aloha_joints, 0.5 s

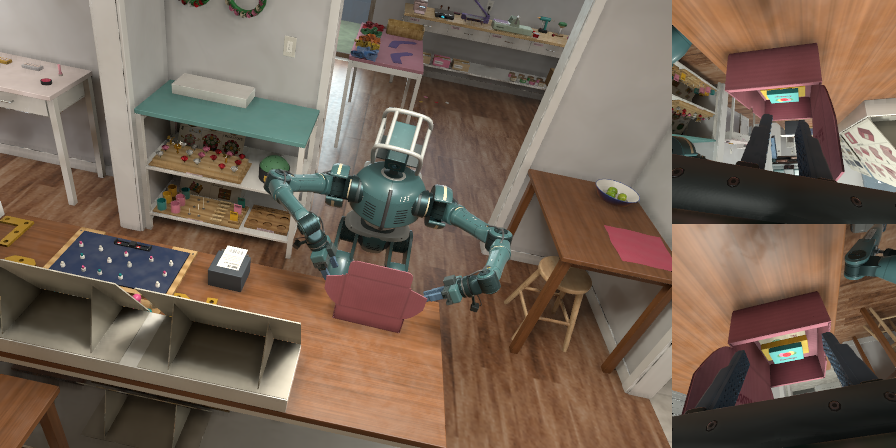R joints 114 42 -104 80 -48 77 -54, 525 -151 126, 0 50 -86, -100 1 0, 81. L joints 105 39 -99 59 -31 85 -92, 562 169 148, -9 -76 -64, 94 -29 21, 27. Torso joints 242. Base. Camera 1743 -128 1233, -80 -3 -59, -15 98 16
[1.841, 0.686, -1.726, 1.036, -0.547, 1.477, -1.607, 0.24, 1.993, 0.725, -1.820, 1.396, -0.844, 1.345, -0.944, 0.73, 0.242, 0.000, 0.000, 0.000]

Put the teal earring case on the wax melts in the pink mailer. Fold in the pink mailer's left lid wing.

[1.759, 0.796, -1.676, 0.978, -0.364, 1.457, -1.409, 0.22, 1.993, 0.723, -1.820, 1.395, -0.845, 1.345, -0.944, 0.73, 0.242, 0.000, 0.000, 0.000]
